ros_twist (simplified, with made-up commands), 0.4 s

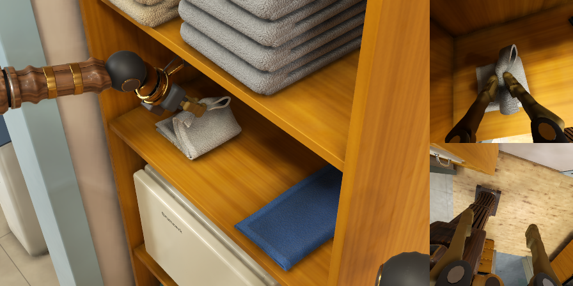R 388 -194 1400, 0 0 -100, 0 -100 0, 100. L 607 452 1321, 67 -2 -74, -1 -100 1, 8. Camera 27 -363 2137, 45 58 -68, 77 -63 -4

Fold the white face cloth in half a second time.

right_twist: {linear: {x: 0.000, y: 0.000, z: 0.000}, angular: {x: 0.00, y: 0.00, z: 0.00}}
right_gripper: {position: 0.100}
left_twist: {linear: {x: 0.003, y: 0.038, z: -0.072}, angular: {x: -0.01, y: 0.04, z: 0.00}}
left_gripper: {position: 0.006}
